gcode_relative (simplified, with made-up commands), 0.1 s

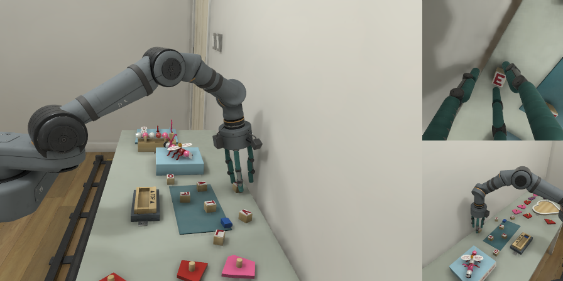R 702 179 32, 20 4 -98, -30 -95 -10, 53. Camera 419 -780 508, 17 93 -32, 99 -16 5

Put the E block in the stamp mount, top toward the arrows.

G91 G1 X-0.1 Y0.5 Z0.4 A0.0 B0.0 C0.0 S32.1
